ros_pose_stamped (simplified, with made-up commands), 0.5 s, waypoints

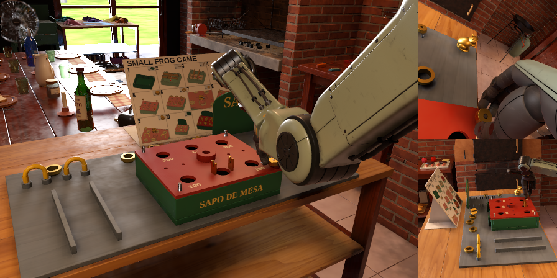R 677 -98 112, 0 0 -100, -20 -98 0, 19, tips 19 36 149, 31 74 149, 8 74 150, -13 51 68. Base. Camera -85 308 522, 88 -27 -39, -28 -96 3
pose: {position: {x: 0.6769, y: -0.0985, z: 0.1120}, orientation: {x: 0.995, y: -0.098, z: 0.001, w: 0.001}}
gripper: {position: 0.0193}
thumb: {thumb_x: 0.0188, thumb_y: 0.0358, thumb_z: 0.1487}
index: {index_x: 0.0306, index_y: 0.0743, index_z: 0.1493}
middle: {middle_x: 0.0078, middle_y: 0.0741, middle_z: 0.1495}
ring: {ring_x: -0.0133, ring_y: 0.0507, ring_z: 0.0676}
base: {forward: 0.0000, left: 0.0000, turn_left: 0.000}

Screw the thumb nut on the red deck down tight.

pose: {position: {x: 0.6771, y: -0.0989, z: 0.1118}, orientation: {x: 0.985, y: 0.173, z: 0.000, w: 0.002}}
gripper: {position: 0.0227}
thumb: {thumb_x: 0.0187, thumb_y: 0.0345, thumb_z: 0.1487}
index: {index_x: 0.0308, index_y: 0.0766, index_z: 0.1495}
middle: {middle_x: 0.0078, middle_y: 0.0760, middle_z: 0.1498}
ring: {ring_x: -0.0133, ring_y: 0.0502, ring_z: 0.0676}
